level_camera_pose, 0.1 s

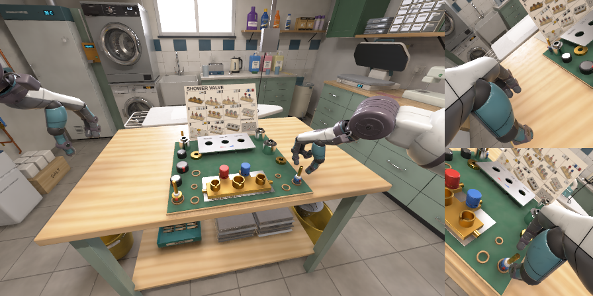R 291 376 468, -1 100 0, -43 -1 90, 18, tips 22 31 153, 23 84 155, 9 55 93. L -411 244 419, 0 100 1, 0 1 -100, 75, tips 21 -11 154, 30 -105 155, 6 -106 154. Base. Head -10 33. Camera 480, 0 54 84, 100 0 0
R573594367499600500457499590018t500500500i500500500m500500500 L397561355500600501500501400075t500500500i500500500m500500500 B500500500 E500500

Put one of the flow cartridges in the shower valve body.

R573598367499600500457499590018 E500501
